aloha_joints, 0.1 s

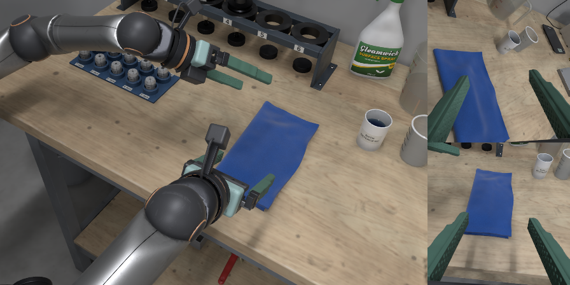R joints 124 28 -113 74 -51 36 -10, 635 -40 169, 57 62 -53, 73 -68 -1, 80. L joints 103 26 -76 71 55 -67 -87, 704 151 179, 86 -7 -50, 34 -67 66, 80. Torso joints 192. Camera 458 -460 720, 19 65 -74, 97 -24 5
[1.794, 0.461, -1.324, 1.245, 0.964, -1.167, -1.515, 1.00, 2.167, 0.486, -1.971, 1.286, -0.884, 0.635, -0.183, 0.99, 0.192]

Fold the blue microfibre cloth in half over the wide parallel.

done
